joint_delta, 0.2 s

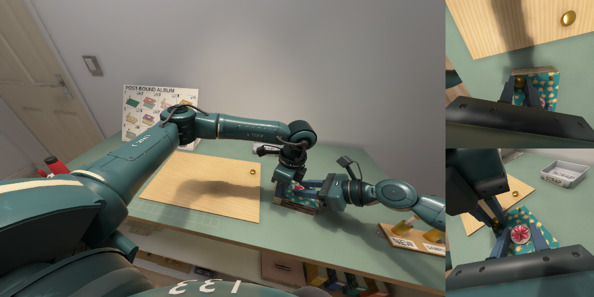R joints 81 42 -98 96 120 -29 -47, 513 -26 58, 19 80 -56, 97 -23 0, 40. L joints 89 18 -92 87 -91 88 150, 473 31 56, -1 0 -100, 99 -17 -1, 21. Torso joints 310. Base. Head 29 36. Camera 106 43 454, 71 39 -59, 49 -87 0

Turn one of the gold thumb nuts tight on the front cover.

R500500500500500500499490 L500499500501498501232495 B500500500
